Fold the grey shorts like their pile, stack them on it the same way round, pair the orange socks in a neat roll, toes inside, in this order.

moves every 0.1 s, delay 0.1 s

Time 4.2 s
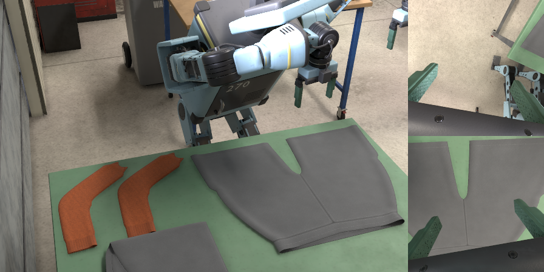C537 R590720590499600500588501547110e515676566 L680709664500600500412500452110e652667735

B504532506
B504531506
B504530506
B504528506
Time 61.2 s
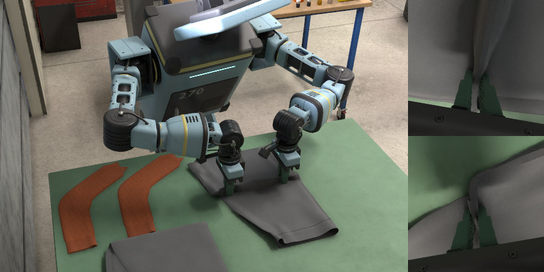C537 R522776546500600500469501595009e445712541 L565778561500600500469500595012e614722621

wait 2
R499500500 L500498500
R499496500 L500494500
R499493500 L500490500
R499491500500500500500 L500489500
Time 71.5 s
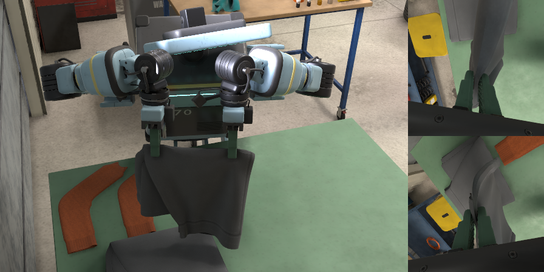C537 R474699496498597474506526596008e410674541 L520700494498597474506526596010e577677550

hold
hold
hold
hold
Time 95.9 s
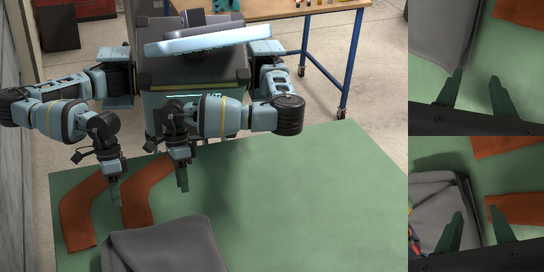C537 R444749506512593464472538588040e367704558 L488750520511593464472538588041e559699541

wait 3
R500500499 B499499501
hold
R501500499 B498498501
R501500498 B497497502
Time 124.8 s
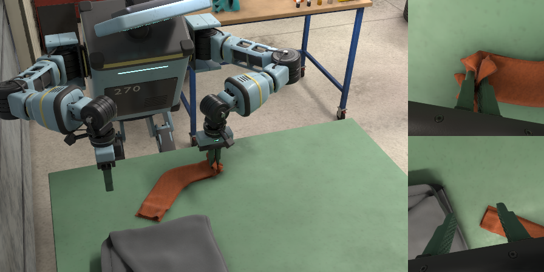C537 R438740517502600491476509597061e369697556 L512773575500600500404500471007e570707624

L525500499500508500500
L525500499500507500500
L526500499500506500500
L526500499500506500500
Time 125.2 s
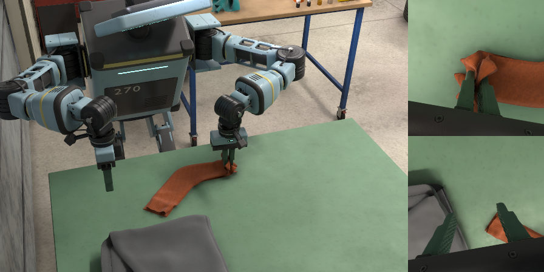C537 R438740517502600491476509597061e369697556 L524774575500600500402500482007e575708631

L525500499500506500500
L523500499500505500500e505497510
L522500499501505499500
L522499499500505499500
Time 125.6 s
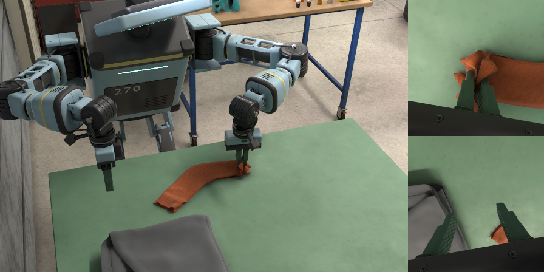C537 R438740517502600491476509597061e369697556 L535774575500600500401500490007e578708637

L522500499500504500500
L521500499500504500500
L520500499500504500500
L520500499500504500500
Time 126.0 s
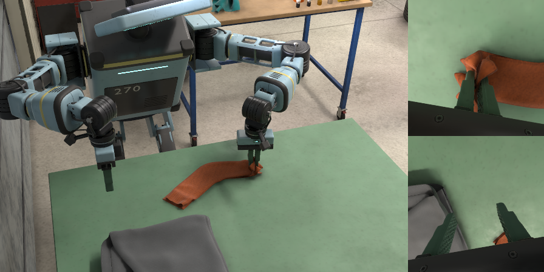C537 R438740517502600491476509597061e369697556 L545774574500600500400500497007e581709642

L520500499500503500500
L519500499500503500500
L519500499500503500500
L517500500
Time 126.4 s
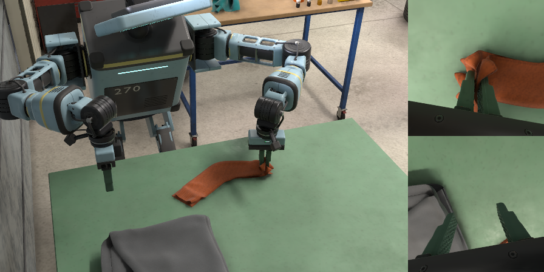C537 R438740517502600491476509597061e369697556 L553774574500600500400500501007e582709644

L510500500500501499500
hold
hold
hold
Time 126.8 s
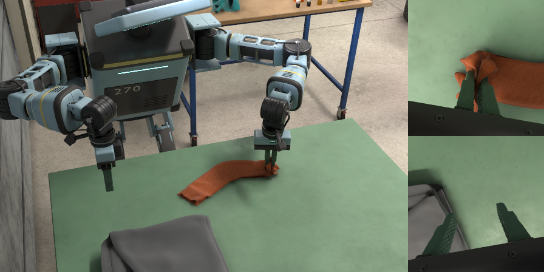C537 R438740517502600491476509597061e369697556 L556774574500600500400500503007e582709646

hold
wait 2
L499498500500500495500
L498497500499500489500e497492493
L497497499499500486500
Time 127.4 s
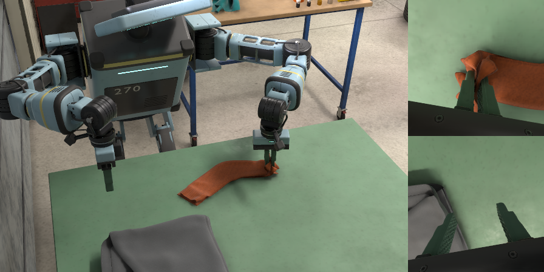C537 R438740517502600491476509597061e369697556 L556773574506600500400506502007e582709645

L497498499500500486500
L498498500500500486500
L497499501500500486500
L497498500499499486500
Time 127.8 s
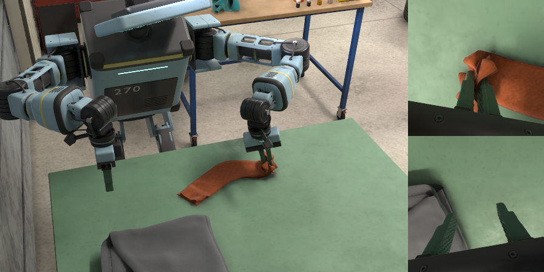C537 R438740517502600491476509597061e369697556 L555772574527596499404527502007e580706640

L497498500499499486500
L497499500500500486500
L497500500500500485500
L496500500500500484500e487495480
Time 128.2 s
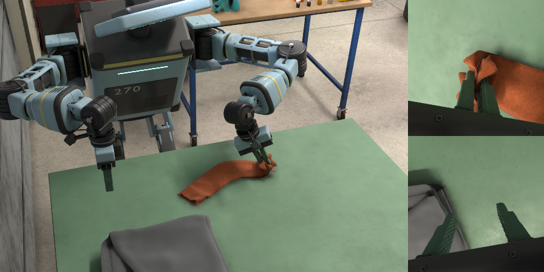C537 R438740517502600491476509597061e369697556 L554772574546589499411546502007e576705633

L495501500500500483500
L496501500499500483500
L496503500500500484500e483498478
L496502500500500486500e480491478
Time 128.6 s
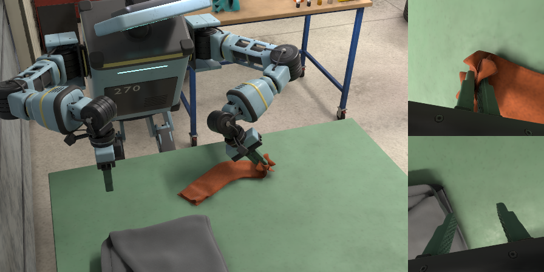C537 R438740517502600491476509597061e369697556 L552772574567574498426567501007e570705624

L496500500500500488500e484494483
L497499499499500491500e487497487
L498503501500499495504e491498491
L499499500500500498500
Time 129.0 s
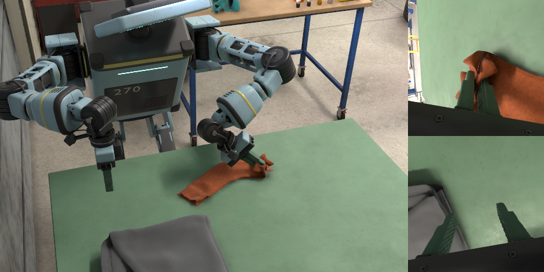C537 R438740517502600491476509597061e369697556 L550773574578563498437578501007e563703616

L499498500500500499515
R500499500 L499497500
L499498500
L497498500
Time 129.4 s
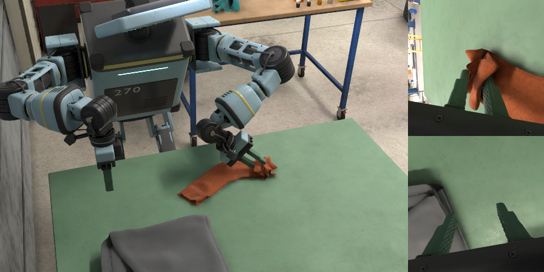C537 R438740517502600491476509597061e369697556 L550772574579561498439579501022e561701615

L494498500
L490498501e494495495
L488498501501500501500e491493493
Re500499500 L486499500e488491492
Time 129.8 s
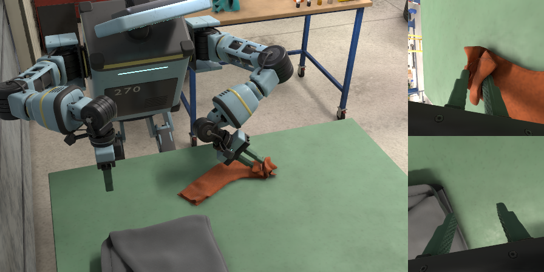C537 R438740517502600491476509597061e369697556 L546771574579562498438579501022e560701614

L485500500500500501503e489494492
L485499500500500501500e490495493
L487498500500500501500e490491494
L490498501500500502500e492492496
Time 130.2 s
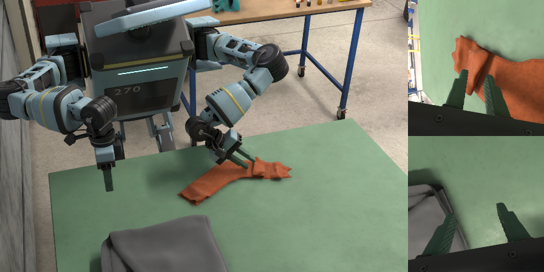C537 R438740517502600491476509597061e369697556 L540771574578563498437578501025e555697611

L493497500e495493498
L496497500500500503500e499494501
L499496500500500504504
L500494501500500506500
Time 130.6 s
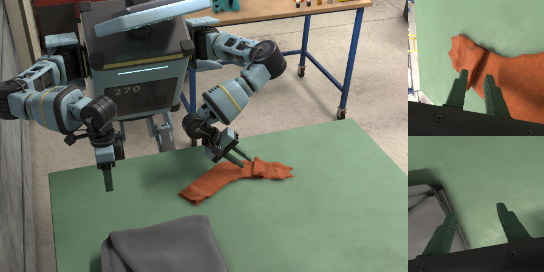C537 R438740517502600491476509597061e369697556 L537769574575566498434575501025e553694610

L500491500500500507500
L500489500501500509500
L500489500501500511504
L501488500500500512500
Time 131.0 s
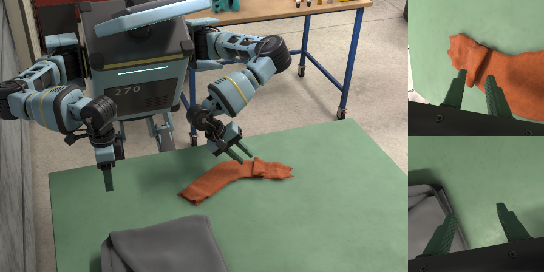C537 R438740517502600491476509597061e369697556 L537765574565576499424565501033e559691616

L502486500500500512500
L503485500500500513500
L504485500500500513500
L503491500500500509500
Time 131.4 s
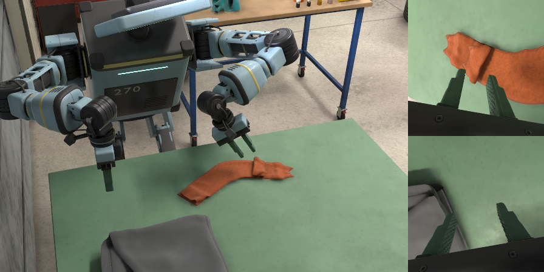C537 R438740517502600491476509597061e369697556 L538759574551586499414551501033e565689622

L501497500500500503503
hold
hold
hold
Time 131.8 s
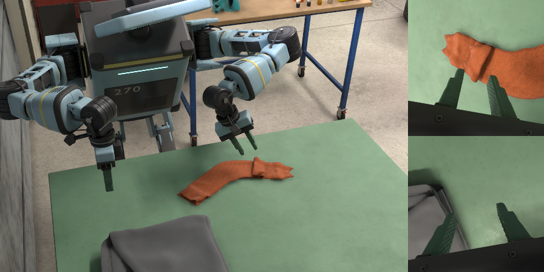C537 R438740517502600491476509597061e369697556 L539757574547588499412547501036e568689626

hold
L503504501501501504500
L505508501501503509497e511504513
L507509501501503510500
L507508501501502510500
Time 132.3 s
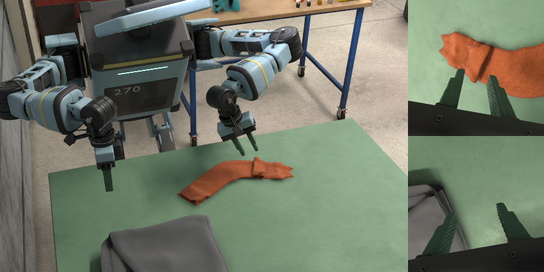C537 R438740517502600491476509597061e369697556 L540759574541591499409541503033e570690629

L505508501500502509500
L504508501500502508497
L504509501500502507500
L504509500500502506500
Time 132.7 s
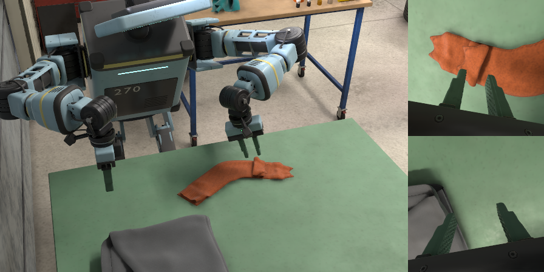C537 R438740517502600491476509597061e369697556 L542763575528596498404528507030e575694634

L502509500500501504500
L501509500501500503500
L501510500501500502500
L501510500
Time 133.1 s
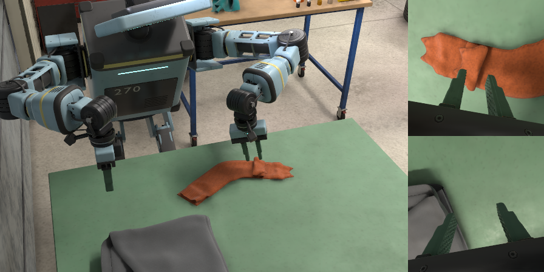C537 R438740517502600491476509597061e369697556 L543767575521598498403521508030e577697637

L500510500500500501500
L500510500
L500511500
L500511500
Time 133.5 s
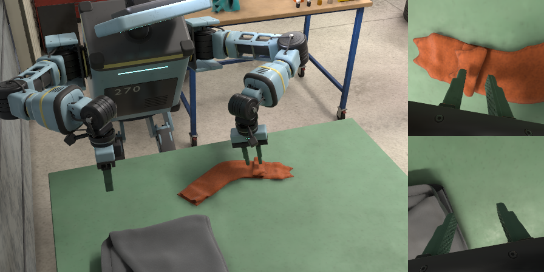C537 R438740517502600491476509597061e369697556 L544771575520598499402520508030e577699636

L500511500
L500511500e500502499
Le500499500
L499502500500500501497
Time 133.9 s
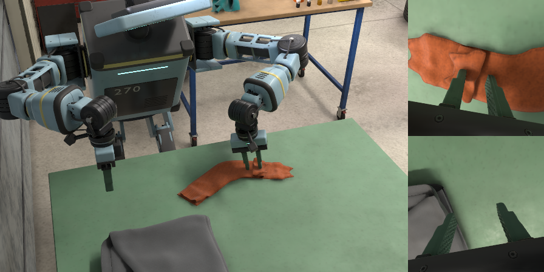C537 R438740517502600491476509597061e369697556 L544776575520598499402520508030e577701636

L499501500
hold
hold
hold
L500501500
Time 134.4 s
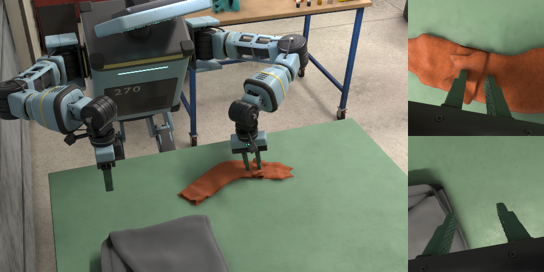C537 R438740517502600491476509597061e369697556 L543777575519598499402519508027e577701636

L500502500
L500503499
L501503499500500500509
L501503500500500501500
L502503500500500502514
L503503500500500504500
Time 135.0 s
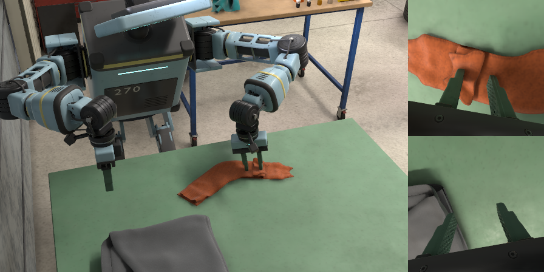C537 R438740517502600491476509597061e369697556 L544777575518598498402518508041e577701636

L505504500501500505507
L506504500501500505500
L506503500500500505509
L506503500500500504500
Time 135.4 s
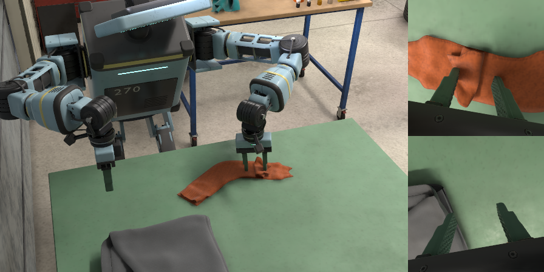C537 R438740517502600491476509597061e369697556 L545777575510600499401510508056e579702639

L506503500501500503509
L506502499501500502500
L505503500500500502509
L506502500500500501500
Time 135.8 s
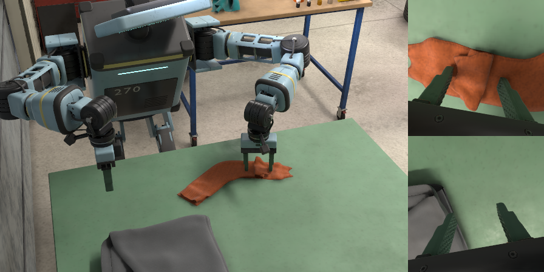C537 R438740517502600491476509597061e369697556 L548777574505600500400505509074e580703641

L506502500500500501508
L506502499
L506502499500500500509
L506502500501500500500
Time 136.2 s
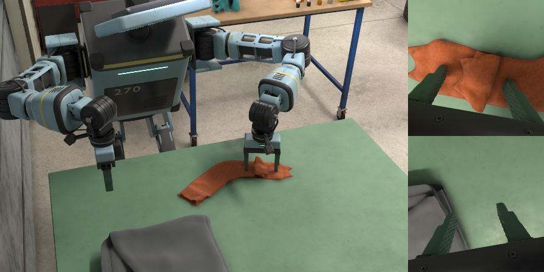C537 R438740517502600491476509597061e369697556 L550777574503600499400503509091e581704642

L505502500501500500508
L506502499500500500500
L505502499500500500508
L506501500
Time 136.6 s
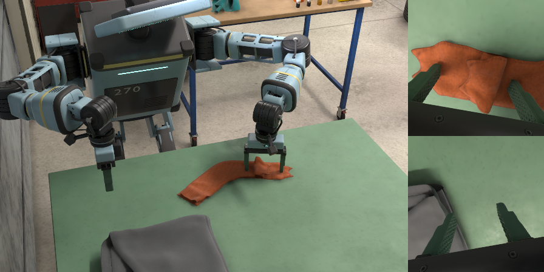C537 R438740517502600491476509597061e369697556 L552778574501600500400501509108e581704643

L505501500
hold
hold
hold
L502499500500500498500
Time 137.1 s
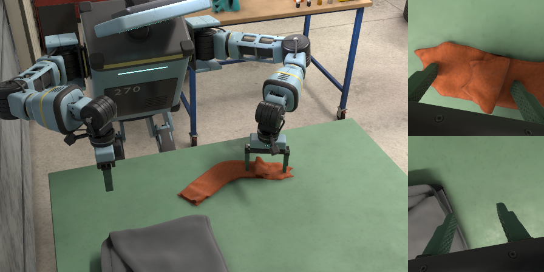C537 R438740517502600491476509597061e369697556 L553777574501600500400501509110e581705644

L502497500499500497500
L502496499499500497500
L502497500500500498500
L501498500
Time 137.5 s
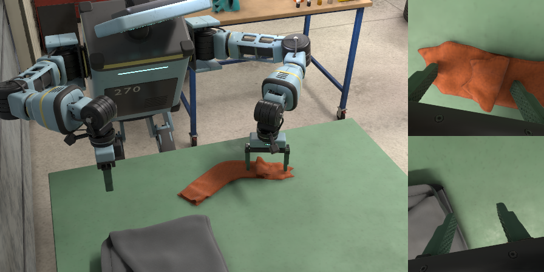C537 R438740517502600491476509597061e369697556 L554776574504600499400504509110e581704644

L502499500
L503500499
L504500499
L504500499
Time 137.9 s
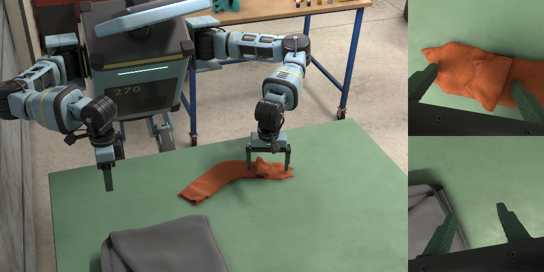C537 R438740517502600491476509597061e369697556 L555776574505600500401505509110e581704644

L505500500e501497501
L506500500
L507500499
L508501500
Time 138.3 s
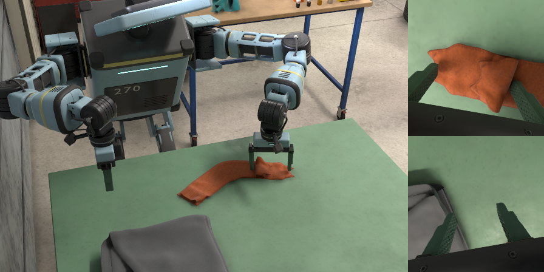C537 R438740517502600491476509597061e369696557 L557776574505600499400505509110e581703644

L509500499
L510500499
L510500499
L511500499
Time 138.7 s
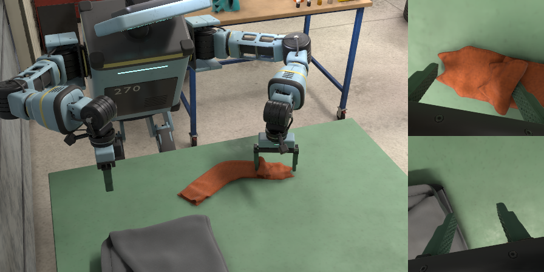C537 R438740517502600491476509597061e369697556 L562776573505600500400505509110e582704645

L512500499
L512500499
L513500499
L514500499
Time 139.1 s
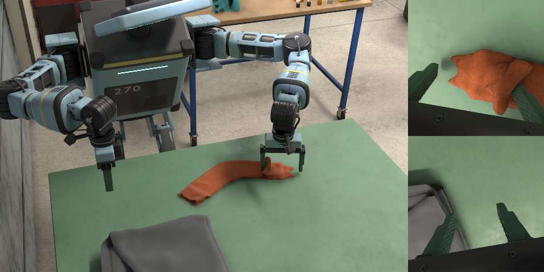C537 R438740517502600491476509597061e369697557 L567776573505600500400505509110e582704646

L513500499
L508500499
hold
hold
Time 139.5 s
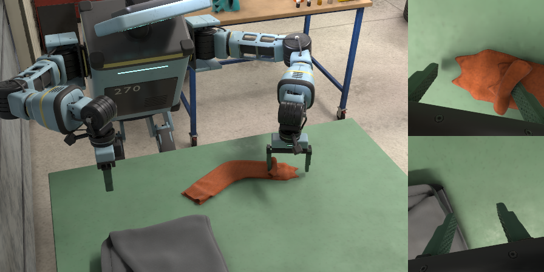C537 R438740517502600491476509597061e369697557 L571776572505600500400505509110e583705647

hold
L497500500500500499493
L493500501500500500500
L492501501500500501493
L493501501
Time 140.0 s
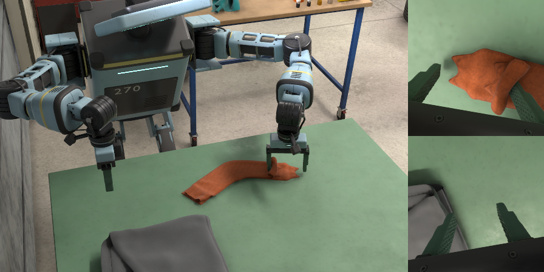C537 R438740517502600491476509597061e369697557 L570776573505600500401505509103e582705647

L495501500500500501493
L497501500
L499503500500500502493e500498499
L499504500500500504500
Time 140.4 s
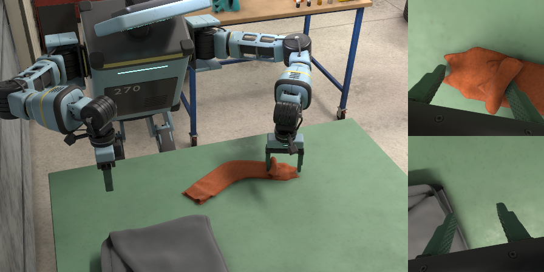C537 R438740517502600491476509597061e369697556 L567776573504600500400504509088e582705647

L500504500500500504500
L500504500501500504500
L500503500
hold
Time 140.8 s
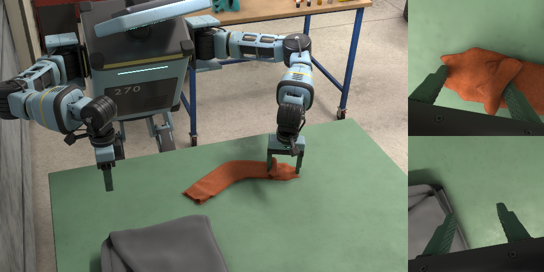C537 R438740517502600491476509597061e369697556 L567778573498600500400498509081e582705647

L500501500500500500497
L500501500500500500493
L500501500500500499493
hold
